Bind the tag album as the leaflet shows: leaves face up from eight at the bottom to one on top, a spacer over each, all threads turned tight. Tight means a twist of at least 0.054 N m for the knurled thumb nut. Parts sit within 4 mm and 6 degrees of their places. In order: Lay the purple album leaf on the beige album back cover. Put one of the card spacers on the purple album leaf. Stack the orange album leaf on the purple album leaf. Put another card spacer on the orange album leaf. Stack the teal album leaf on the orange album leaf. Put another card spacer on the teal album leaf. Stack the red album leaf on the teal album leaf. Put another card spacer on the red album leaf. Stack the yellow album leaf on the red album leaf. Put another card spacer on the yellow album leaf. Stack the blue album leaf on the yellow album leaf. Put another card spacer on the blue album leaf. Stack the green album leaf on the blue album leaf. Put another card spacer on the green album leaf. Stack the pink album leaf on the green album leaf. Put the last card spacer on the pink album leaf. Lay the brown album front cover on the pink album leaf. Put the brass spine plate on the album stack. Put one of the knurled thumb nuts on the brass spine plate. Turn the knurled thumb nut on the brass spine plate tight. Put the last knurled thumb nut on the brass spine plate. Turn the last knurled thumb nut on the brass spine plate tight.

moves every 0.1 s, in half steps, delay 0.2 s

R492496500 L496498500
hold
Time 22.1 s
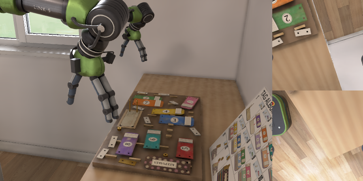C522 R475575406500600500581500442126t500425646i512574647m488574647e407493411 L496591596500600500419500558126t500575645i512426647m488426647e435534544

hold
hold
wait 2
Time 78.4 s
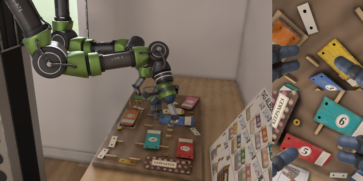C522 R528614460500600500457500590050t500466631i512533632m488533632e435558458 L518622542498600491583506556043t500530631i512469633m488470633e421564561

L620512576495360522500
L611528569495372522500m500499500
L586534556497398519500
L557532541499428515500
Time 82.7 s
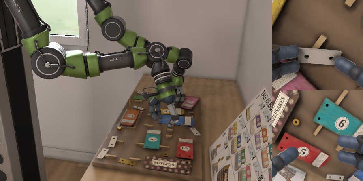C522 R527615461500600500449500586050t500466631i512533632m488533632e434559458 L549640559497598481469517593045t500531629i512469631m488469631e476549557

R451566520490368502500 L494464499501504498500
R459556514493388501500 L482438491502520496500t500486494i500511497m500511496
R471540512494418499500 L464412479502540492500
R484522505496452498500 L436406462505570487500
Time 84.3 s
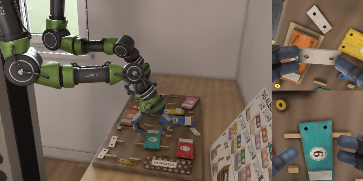C522 R518629465501600493401502512050t500466631i512533632m488533632e416564454 L505621534500600498600500506045t500531629i512469631m488469631e409563566

hold
hold
R497498501
hold
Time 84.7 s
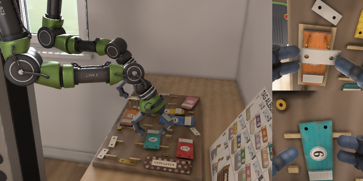C522 R518629465501600493401502512050t500466631i512533632m488533632e416564454 L499622531502600499598498482045t500531629i512469631m488469631e402561570

L498498499
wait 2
L499500502
L499502506
L498504508502500501500
L499504511
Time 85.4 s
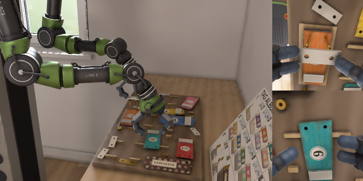C522 R518629465501600493401502512050t500466631i512533632m488533632e416564454 L499622531502600499598498482045t500531629i512469631m488469631e402561570

L498506508503500499500
L499506506
L498508504
L497510501
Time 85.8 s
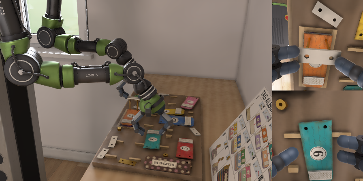C522 R518629465501600493401502512050t500466631i512533632m488533632e416564454 L499623533501600500598499482045t500531629i512469631m488469631e401561569

L497512501
L498512499
L498512499
L498514499
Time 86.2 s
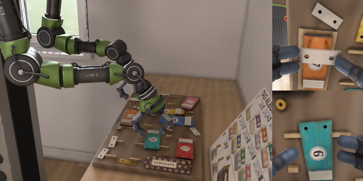C522 R518629465501600493401502512050t500466631i512533632m488533632e416564454 L499625533502600500598498482045t500531629i512469631m488469631e401561569

L498514499
L497514501
L497514501
L497514501
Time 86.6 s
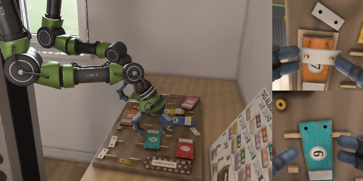C522 R518629465501600493401502512050t500466631i512533632m488533632e416564454 L499627533502600500598498482045t500531629i512469631m488469631e402561569

L498514499
L498514499
L498514499
L500514500
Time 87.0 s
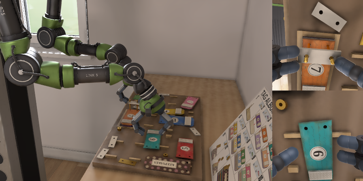C522 R518629465501600493401502512050t500466631i512533632m488533632e416564454 L499629533502600500598498482045t500531629i512469631m488469631e402561569

L500514500
L498514499
L497514501
L497514501
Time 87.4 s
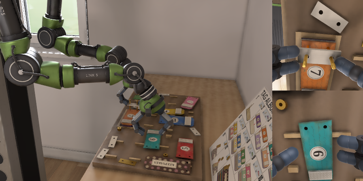C522 R518629465501600493401502512050t500466631i512533632m488533632e416564454 L499632533502600500598498482045t500531629i512469631m488469631e402562569

L497514501
L498514499
L498514499
L498514499m500513495
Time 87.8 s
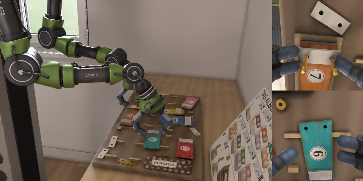C522 R518629465501600493401502512050t500466631i512533632m488533632e416564454 L499634533502600500598498482045t500531629i512469631m488469631e402562569

L498514499
L497514501
L497512501
hold
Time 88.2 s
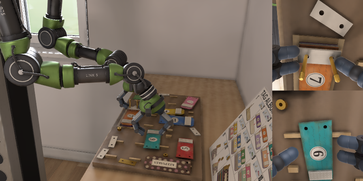C522 R518629465501600493401502512050t500466631i512533632m488533632e416564454 L499636533502600500598498482045t500531629i512469631m488469631e403562569

hold
L498500499
hold
hold
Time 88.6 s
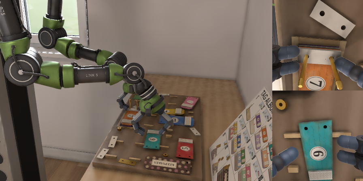C522 R518629465501600493401502512050t500466631i512533632m488533632e416564454 L499638533502600500598498482045t500531629i512469631m488469631e403562569

R498504499 Lt500492497i500506498m500507498
R498510499501500503500 Lt500499500i500501500m500501500
R499522497 Lt500502500i500498500m500498500
R499534497 L500498500t500503502i500497503m500497503
R498544495 L500494500t500504504i500496504m500496504
R497548496 L500490500m500497503
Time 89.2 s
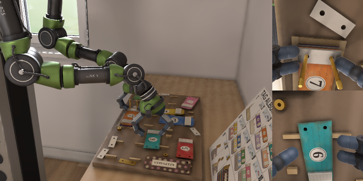C522 R518631465500600493401501512050t500466631i512533632m488533632e416564454 L499638533502600500598498482045t500531629i512469631m488469631e403562569

R497540496 L497478501t500502502i500499501m500499501
R498528499t500504499i500496498m500496498 L497462501
Rt500505499i500495498m500495498 L497426501500498500500
R498506499 L498396508500492500500
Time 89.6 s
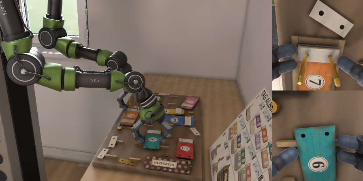C522 R518637464499600493401500512050t500466631i512533632m488533632e418563454 L499637533502600500598498482053t500535633i512465635m488465634e403562569

Rt500502499i500499499m500499499 L500384530499468502500t500497499i500502499m500503499
Rt500504498i500497499m500497499 L503392558499440502500t500499499i500501500m500501500
Rt500507497i500495498m500495498 L506424591499404502500t500497499i500503499m500502499
Rt500509496i500494498m500494498 L510454618499374502500t500495498i500504499m500504499
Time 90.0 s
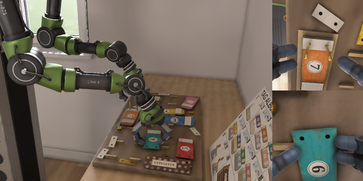C522 R518639464500600493401501512045t500469630i512531631m488530631e418563454 L499621535502600500599498490051t500534633i512466634m488466634e401561569

L512478637499356502500t500493498i500505499m500505499
L514490645500346500500t500502499i500499499m500499499
L514496645502348501500
Rm500493498 L512498637502356501500
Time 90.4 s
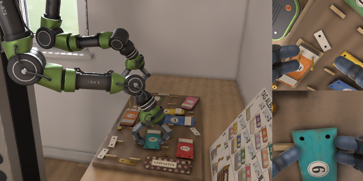C522 R518639464500600493401500512045t500469630i512531631m488531631e418563454 L501614550500600499591500542044t500530631i512469633m488469633e401562566

L509498613504382502500
L505500581504414502500
L502500548504450502500
hold
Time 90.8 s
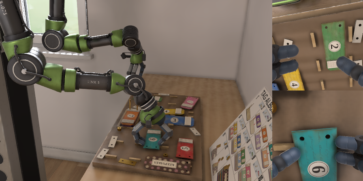C522 R518639464499600493401500512045t500469630i512531631m488531631e418563454 L503614571500600498537502593050t500534631i512467632m488467633e410564561

hold
hold
hold
hold
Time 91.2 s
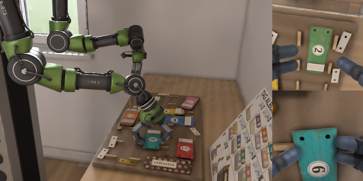C522 R518639464499600493401500512045t500469630i512531631m488531631e418563454 L503614577500600499516501599050t500534631i512467632m488467633e414564560

Rt500513495i500490497m500490497 L499498502501488494500
R498496499t500516493i500488496m500488496 L498498504501472489500
R498494499 L497498505500440475500
R498488499 L497498510499410463500
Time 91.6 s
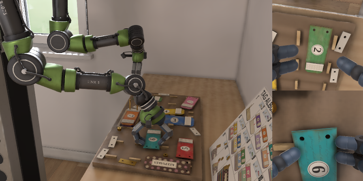C522 R518639464499600493401500512045t500469630i512531631m488531631e418563454 L504614577501600500513500599050t500534631i512467632m488467633e415564560

R497478501501500498500 L497498514494382452500
R496466503501502494500 L498500517486368445500
R494440508503512486500 L499500520477360445500
R491418518507526479500 L499500520467360447500
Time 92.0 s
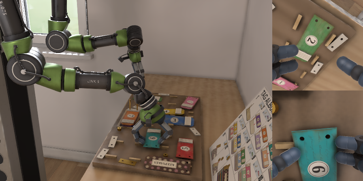C522 R518637464500600493401501512045t500469629i512531631m488531631e417563454 L504614578520598503467504594050t500534631i512467632m488467633e413564560

R484418535512552472500 L501498521458360451500
R478434551518574471500 L501500521450364453500
R475458566524594472500 L501500521443366461500
R475476573529604475500 L501500521438368468500
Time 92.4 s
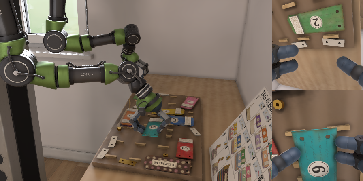C522 R516627468510599496405510528045t500469629i512531631m488531631e412564454 L505614581543590510417535545050t500534631i512467632m488467633e410564559

R476490576534610477500 L503498520432368474500
R476496576538612484500 L505498521430370479500
R475498577542612488500 L505498521428370487500
R474498576544612494500 L503498520428370492500
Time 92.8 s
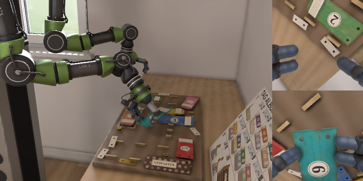C522 R513623479522597503435513575045t500469629i512531631m488531631e410564455 L506614585550585515421552469050t500534631i512467632m488467633e410563556

R474498576546612499500 L504500518427368498500
R474498576547610504500 L504504518429366501500
R474498576549608510500 L506516519433364508500
R474498576549608514500 L507532517436362514500
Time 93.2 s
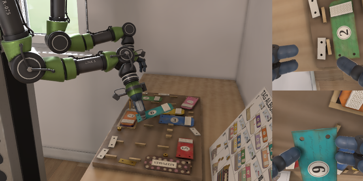C522 R509623491531595510490493599045t500469629i512531631m488531631e415563459 L507614588543589515468530410050t500534631i512467632m488467633e413564554

R473498578550608517500 L507550517441358521500
R473498578550608521500 L507564517446358526500
R473498578548606525500 L507566517456360529500
R473498578546606529500 L506562514465368529500
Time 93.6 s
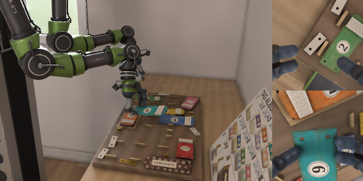C522 R506623503533593516546470584045t500469629i512531631m488531631e422562463 L508620591525596510539499408050t500534631i512467632m488467633e415564554

R474498579541608535500 L505546512475394525500
R475498577532608542500 L503530506485424519500
R477496574520602549500 L503516504
R480496569506594553500 L500506500497478505500
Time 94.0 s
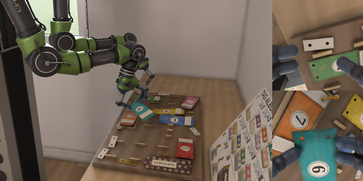C522 R502623516530593519586465537045t500469629i512531631m488531631e426561466 L509629593505600501588496452050t500534631i512467632m488467633e417564556

R487494554494574551500 L500502500
R491496538485552546500
R495494522486528531500
R494496511493514519500
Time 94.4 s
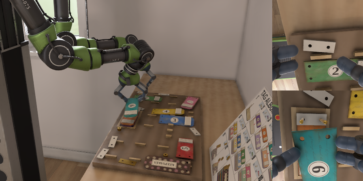C522 R499623526512599510599489491045t500469629i512531631m488531631e435556472 L509631594502600499594498465050t500534631i512467632m488467633e418564556

R496496503
hold
R498498499500500500500
hold
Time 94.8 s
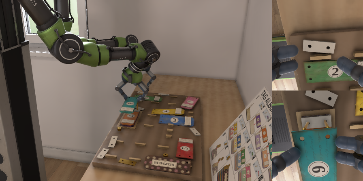C522 R499623528502600505598499482045t500469629i512531631m488531631e442552476 L509631594502600499594498465050t500534631i512467632m488467633e418564556

L498498499
hold
R499500502
R500502504
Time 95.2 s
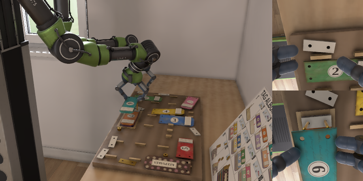C522 R499623528502600505598499482045t500469629i512531631m488531631e443552476 L509631594502600499594498465050t500534631i512467632m488467633e418564556

R503504508
R503506508
R503506508
R501506503
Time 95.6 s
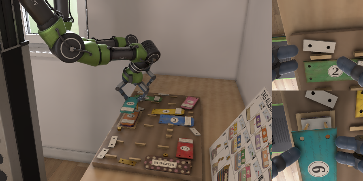C522 R499623529502600505598499482045t500469629i512531631m488531631e443552477 L509631594502600499594498465050t500534631i512467632m488467633e418564556

R500508500
R498508499
R496510498
R496510498
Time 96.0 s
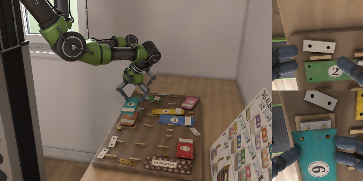C522 R500624529502600505598499482045t500469629i512531631m488531631e444551478 L509631594502600499594498465050t500534631i512467632m488467633e418564556

R498510499
R498508499498500499500
R498508499
R498508499497500501500
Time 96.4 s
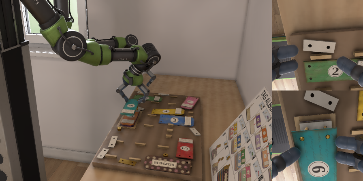C522 R499626529502600505598499482045t500469629i512531631m488531631e445551478 L509631594502600499594498465050t500534631i512467632m488467633e418564556

R498508499
R498508499
R496510498
R496510498499500502500
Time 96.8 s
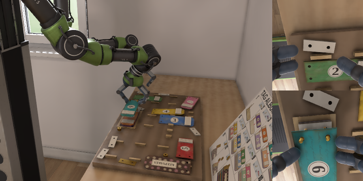C522 R500628530501600504598499482045t500469629i512531631m488531631e446550479 L509631594502600499594498465050t500534631i512467632m488467633e418564556

R496512498
R498512499
R498512499
R499512497497500501500
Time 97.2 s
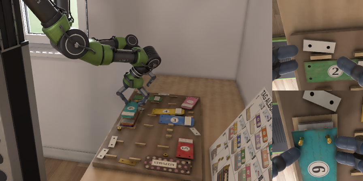C522 R499630529501600503598500482045t500469629i512531631m488531631e446549480 L509631594502600499594498465050t500534631i512467632m488467633e418564556

R499512497
R498512499
R498514499
R496514498499500502500
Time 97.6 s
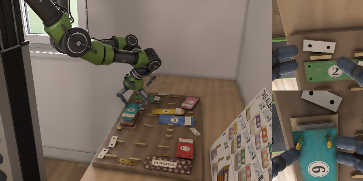C522 R500632529500600502598500482045t500469629i512531631m488531631e448548481 L509631594502600499594498465050t500534631i512467632m488467633e418564556

R496512498
R498512499
R498512499
R498514499497500501500
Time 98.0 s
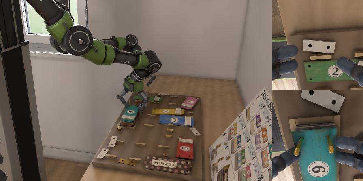C522 R499634530499600502598501482045t500469629i512531631m488531631e449547482 L509631594502600499594498465050t500534631i512467632m488467633e418564556

R496512498
R498512499
hold
hold
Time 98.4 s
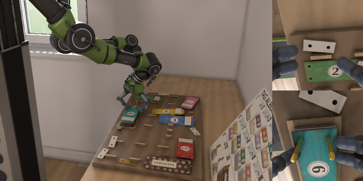C522 R499636530499600500598501482045t500469629i512531631m488531631e451545483 L509631594502600499594498465050t500534631i512467632m488467633e418564556

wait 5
R497498496
hold
hold
hold
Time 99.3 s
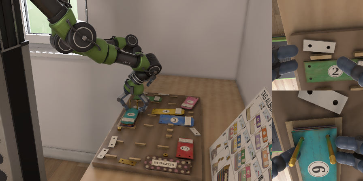C522 R499637530499600500598501482045t500469629i512531631m488531631e452544484 L509631594502600499594498465050t500534631i512467632m488467633e418564556

R496500498t500512496i500490497m500490497 L499502497
Rt500504499i500497499m500497499 L499510497
Rt500499500i500501500m500501500 L500522496498502499500
R496498498t500498500i500502501m500502501 L500536496
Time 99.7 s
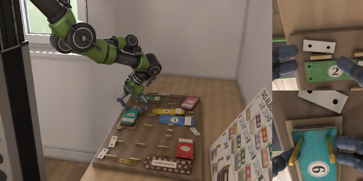C522 R499637529499600500598501482045t500469630i512531631m488531631e452544483 L509631594502600499594498465050t500534631i512467632m488467633e418564556

R496494498t500496503i500504504m500504504 L499544497
R498490499 L499548497
R498480499t500497503 L499540497
R498468499 L497528496t500496499i500504498m500504498
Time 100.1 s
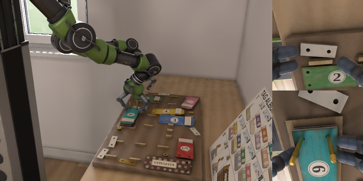C522 R499637529499600500598501482051t500466631i512534633m488534633e452544483 L510636593502600498593498464050t500534631i512467632m488467633e419564557

R499444497506498492500 Lt500495499i500505498m500505498
R497418496513498484500t500502498i500498498m500498498 L496506498
R498408487524488467500t500503500i500498500m500498500 Lt500499499i500501499m500501499
R502410479534478448500t500501499i500499499m500499499 Lt500496498i500503499m500502499
